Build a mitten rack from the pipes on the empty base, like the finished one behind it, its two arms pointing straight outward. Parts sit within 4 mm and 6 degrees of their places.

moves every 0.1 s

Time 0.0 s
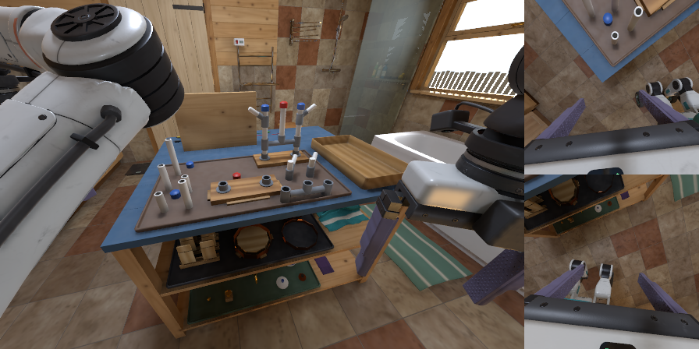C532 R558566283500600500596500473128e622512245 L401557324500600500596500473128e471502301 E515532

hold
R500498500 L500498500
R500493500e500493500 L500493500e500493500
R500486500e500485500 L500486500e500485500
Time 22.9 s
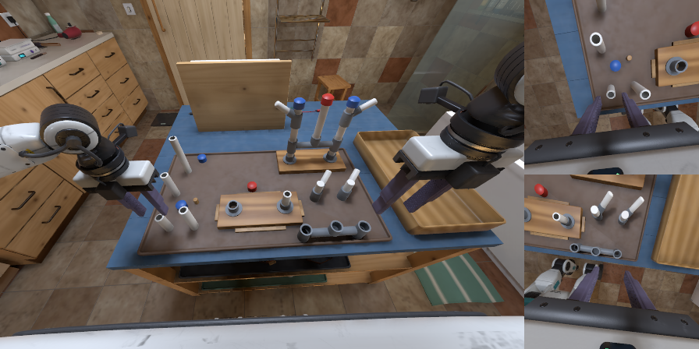C550 R574584296500600500600500505059e636527256 L431609308500600500600500505049e374544258 E498550

L498512500
L500508500
L501504500
hold
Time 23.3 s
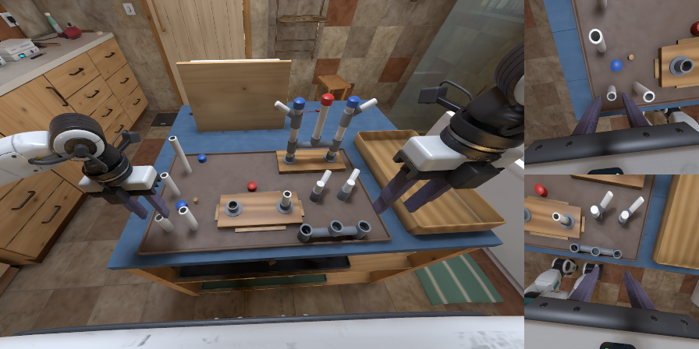C550 R574584296500600500600500505059e636527256 L430612308500600500600500505049e374545258 E498550

hold
L500509500
L500518500
L500525500
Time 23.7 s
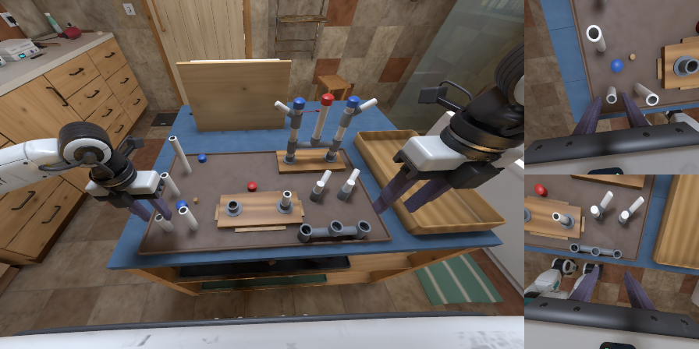C550 R574584296500600500600500505059e636527256 L430616308500600500600500505049e374546258 E498550

L501527500
L501521500
L500513500
L500507500
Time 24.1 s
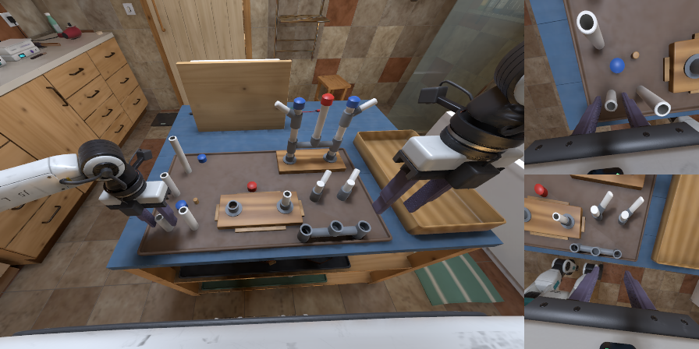C550 R574584296500600500600500505059e636527256 L431626308500600500600500505049e375549258 E498550

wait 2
L500499500500500500460
L499499500500500500460
L500500500500500500460
L500500500
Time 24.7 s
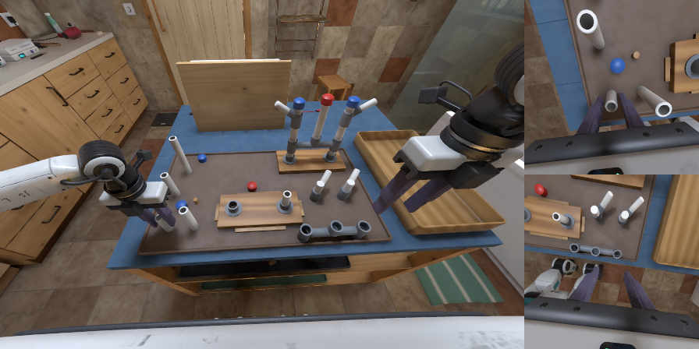C550 R574584296500600500600500505059e636527256 L430626308500600500600500505028e375549258 E498550

L500500500500500500472
hold
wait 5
R492506502 L500493500
R483514505 L500485500
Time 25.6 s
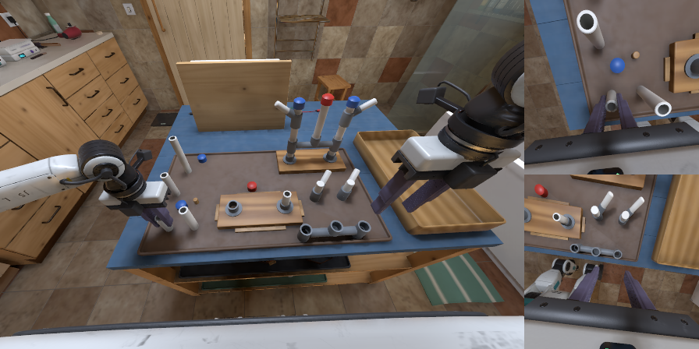C550 R572585297500600500600500505059e636527257 L430625308500600500600500505024e375549258 E498550

R476522507 L500480500
R473529508 L501478501
R474536508 L506475508
R478539507 L514475516500501500500
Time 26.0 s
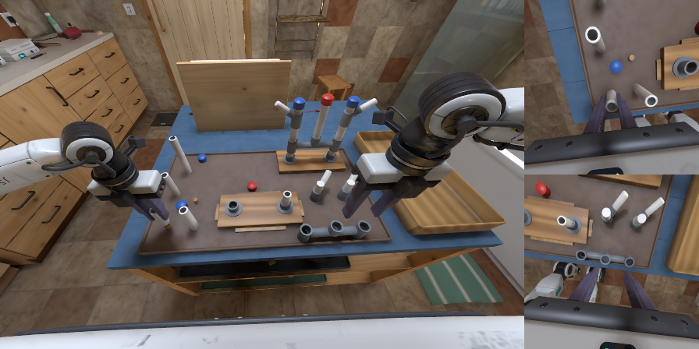C550 R561597300500600500600500505059e630528270 L432615309500600500600500505024e375547260 E498550

R485537505e490508516 L525478524500502500500
R492533502e494509509 L534481528500502500500e526496540
R497523501 L541484527500502500500
R500515500 L546488523500502500500
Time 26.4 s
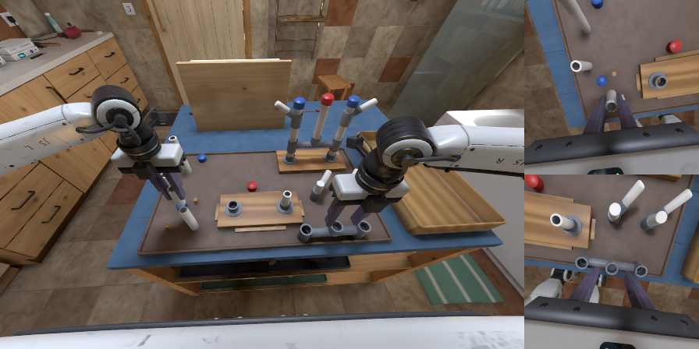C550 R557611301500600500600500505059e626532275 L443607319500600500600500503024e386545276 E498550

R500509500 L549493516501503500500
R500504500 L551495509
L551498501501502500500
R500500500 L549502496500502500500
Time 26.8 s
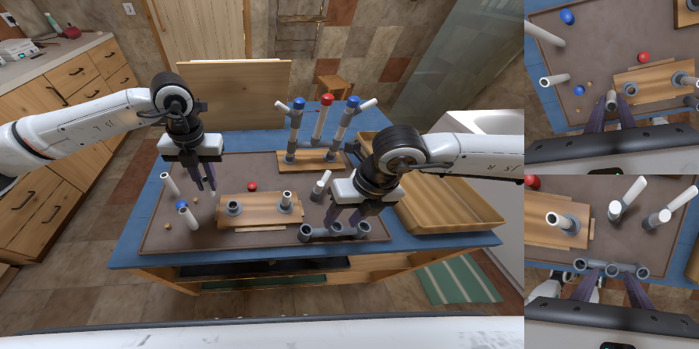C550 R557614301500600500600500505059e626534275 L465604325499600500600501499024e403545290 E498550

L539507493500502499500
L527511492
R500500500 L514513494
L504512498
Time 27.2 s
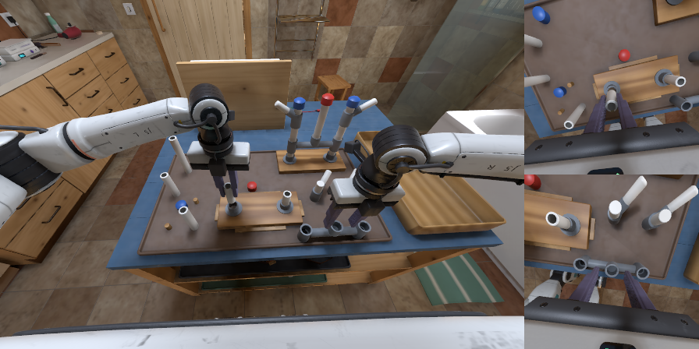C550 R557614301500600500600500505059e626534275 L481608322499600500600501497024e412548294 E498550

L500509500
L499505501
L499502500
hold
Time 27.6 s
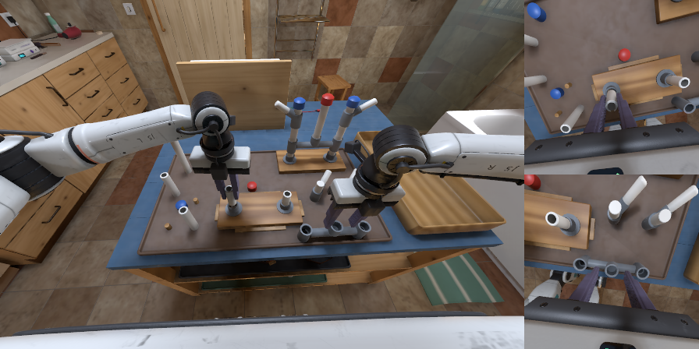C550 R557614301500600500600500505059e626534275 L481611322500600500600500497024e412549294 E498550

hold
hold
R500510500 L500503500500501500500
R500520500 L499506500
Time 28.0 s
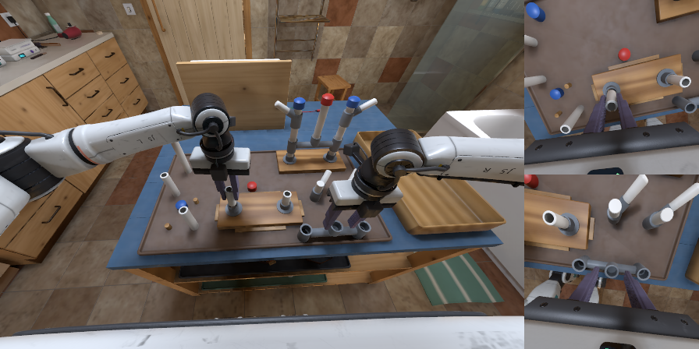C550 R557617301500600500600500505059e626534275 L481612322500600500600500496024e412550294 E498550

R500523500 L499508500500498500500
R500519500500500500460 L500507500500495500500
R500511500500500500460 L500506500500490500500
R500503500500500500460 L501506500500485500500
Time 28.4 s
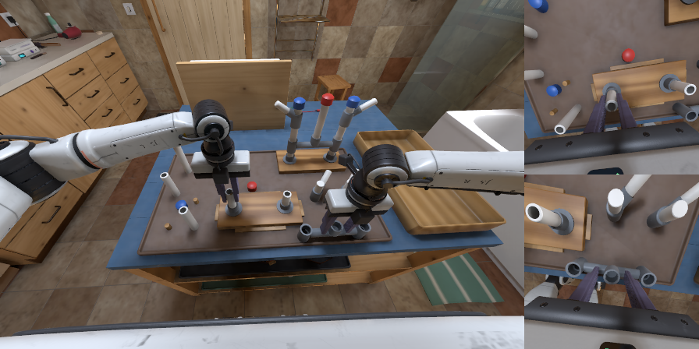C550 R557624301500600500600500505059e625538276 L481614322500600500600500505024e411551293 E498550

R500500500 L500510500500485500500
L500512500500489500500
R500500500500500500460 L499513500500494500500
L500512500
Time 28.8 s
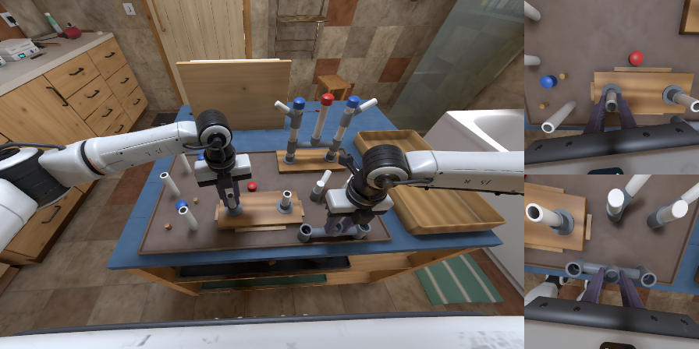C550 R557624301500600500600500505034e625538276 L481620322500600500598500522024e412554293 E498550

L500507500
hold
hold
L500502500500500500521
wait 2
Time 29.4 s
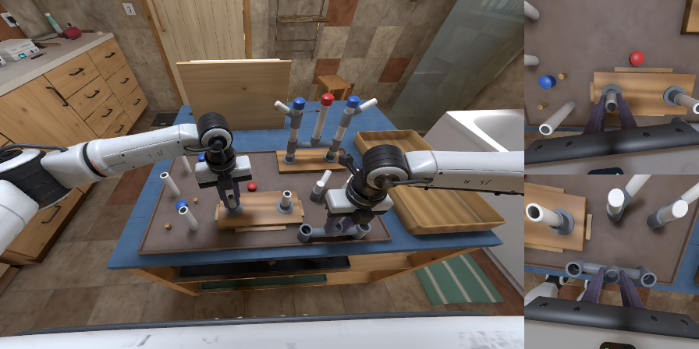C550 R557624302500600500600500505034e625538276 L481621322500600500598500522024e412555293 E498550

hold
hold
hold
R500493500 L500494500
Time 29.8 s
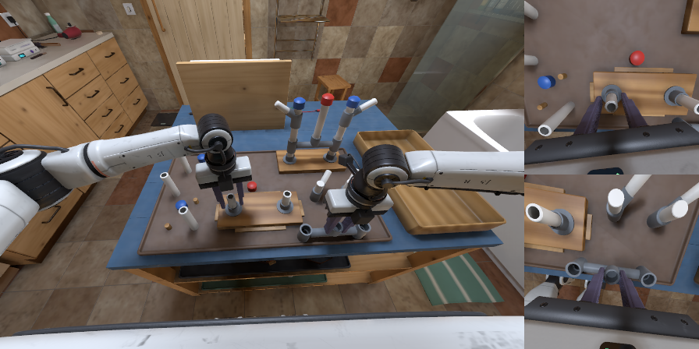C550 R557624301500600500600500505034e625538276 L481621322500600500598500522045e412555293 E498550

R500480500 L500486500
R497468502 L500478500
R489463504e494482507 L499472500
R479464507 L494470501500500500504
